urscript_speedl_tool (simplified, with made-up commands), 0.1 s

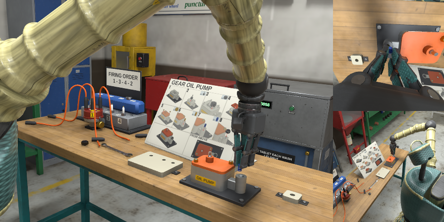R 237 344 868, -1 100 0, -60 0 80, 11. Camera 447, 1 23 97, 100 -3 0

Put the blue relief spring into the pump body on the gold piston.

speedl(in_tool([0.000, -0.012, 0.018, 0.00, 0.00, 0.00]), a=5)
rq_move(237)
